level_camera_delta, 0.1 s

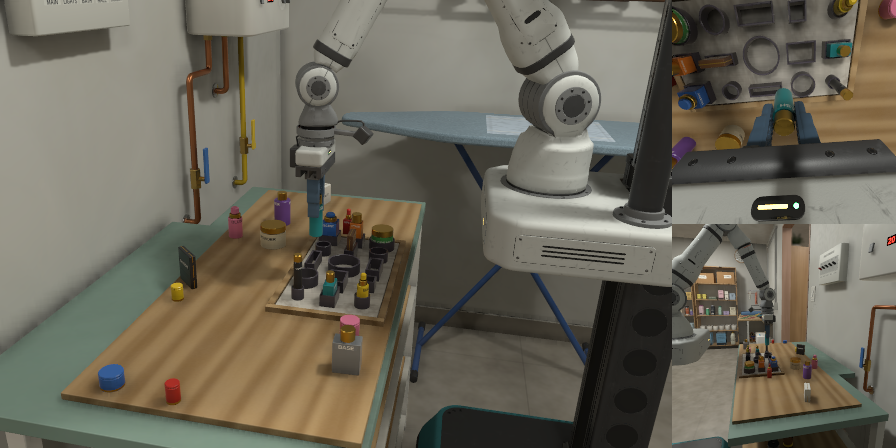R -28 386 1057, 0 100 -1, -21 0 -98, 24. Base. Camera 544, 1 37 93, 100 -2 0

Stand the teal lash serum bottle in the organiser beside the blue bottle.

R507516551501500500497 B500500500
